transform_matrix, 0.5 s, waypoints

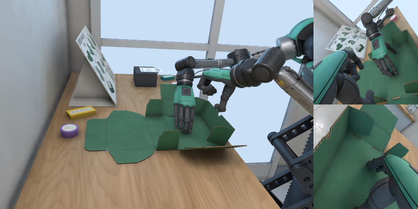R 558 54 15, 1 3 -100, -4 100 3, 96, tips 15 -11 122, 21 105 125, 4 107 125, -12 107 121, -28 104 103. L 524 211 175, 26 -22 -94, -41 86 -31, 32, tips 16 -15 109, 16 -80 111, 6 -43 77, -10 -40 67, -21 -39 60. Base. Camera 687 891 454, -2 -91 -41, -100 -2 8
right matrix: -0.999 -0.038 0.011 0.558 -0.038 0.999 0.029 0.054 -0.012 0.028 -1.000 0.015; gripper: 0.096; thumb: 0.015 -0.011 0.122; index: 0.021 0.105 0.125; middle: 0.004 0.107 0.125; ring: -0.012 0.107 0.121; little: -0.028 0.104 0.103
left matrix: -0.876 -0.406 0.259 0.524 -0.463 0.858 -0.221 0.211 -0.133 -0.314 -0.940 0.175; gripper: 0.032; thumb: 0.016 -0.015 0.109; index: 0.016 -0.080 0.111; middle: 0.006 -0.043 0.077; ring: -0.010 -0.040 0.067; little: -0.021 -0.039 0.060
base: 0.000 0.000 0.000

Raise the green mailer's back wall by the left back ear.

right matrix: -0.999 -0.042 -0.009 0.556 -0.042 0.999 -0.012 0.055 0.009 -0.011 -1.000 -0.006; thumb: 0.012 -0.006 0.123; index: 0.022 0.106 0.124; middle: 0.005 0.112 0.126; little: -0.028 0.105 0.102
left matrix: -0.877 -0.407 0.256 0.527 -0.463 0.858 -0.223 0.212 -0.129 -0.314 -0.941 0.172; gripper: 0.096; thumb: 0.017 0.012 0.123; index: 0.021 -0.105 0.125; middle: 0.004 -0.104 0.125; ring: -0.012 -0.099 0.123; little: -0.028 -0.100 0.104
base: 0.000 0.000 0.001
